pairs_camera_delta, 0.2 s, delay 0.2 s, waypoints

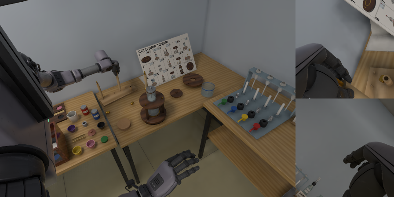R 121 236 588, 84 7 53, 26 -92 -30, 96, tips 15 -12 123, 26 105 124, 5 106 125, -16 106 122, -40 102 103. L -227 -184 1278, 9 72 69, -23 69 -69, 10, tips 15 -34 124, 21 -59 125, 5 -59 125, -12 -42 57, -28 -39 51. Base. Camera 925, -10 -72 -69

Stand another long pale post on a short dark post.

R: position x=+0 y=+1 z=+0 rotation rx=-0.1 ry=+0.0 rz=+0.5 | L: position x=+46 y=+16 z=-81 rotation rx=+0.2 ry=+3.3 rz=+2.8 grip=-10 thumb thumb_x=+2 thumb_y=-20 thumb_z=-7 index index_x=-1 index_y=+9 index_z=-3 middle middle_x=+0 middle_y=+9 middle_z=-4 ring ring_x=+0 ring_y=+0 ring_z=+0 little little_x=+0 little_y=+0 little_z=+0 | base forward=+0 left=+0 turn_left=+0.0
